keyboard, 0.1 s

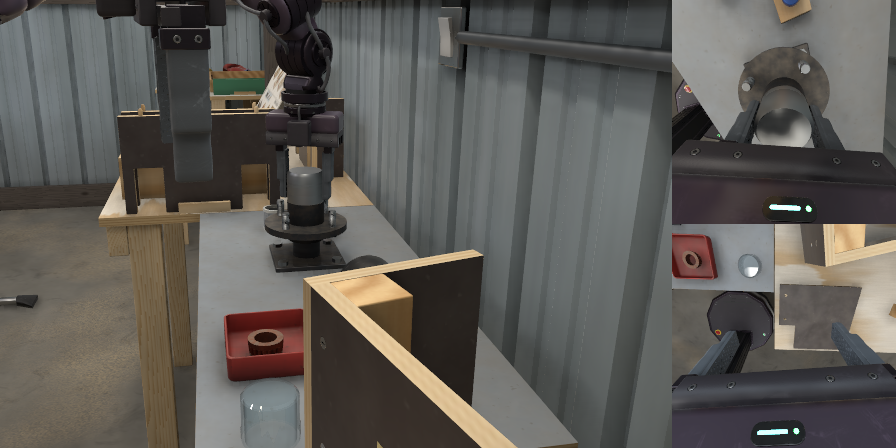R -99 82 425, 0 100 0, 31 0 -95, 110. L -46 268 991, 0 100 0, 98 0 -20, 56. Base. Camera 382, 0 31 95, 100 -1 0

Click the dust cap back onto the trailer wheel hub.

L> r2 s1 z17
